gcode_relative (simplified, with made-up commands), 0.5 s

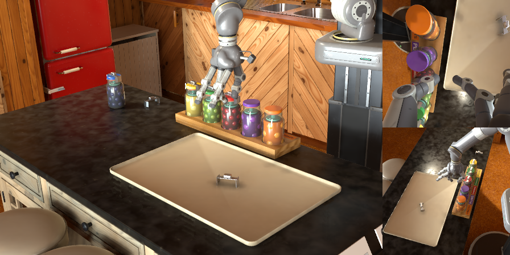R 462 -260 192, -1 1 -100, 99 -12 -1, 29, tips 0 -28 176, 30 124 157, 0 25 178, -30 125 157. Base. Camera 1979 683 816, -75 -55 -38, -57 82 -5

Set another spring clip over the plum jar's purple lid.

G91 G1 X102.4 Y56.5 Z-28.1 A-0.4 B-0.3 C11.1 S29.9
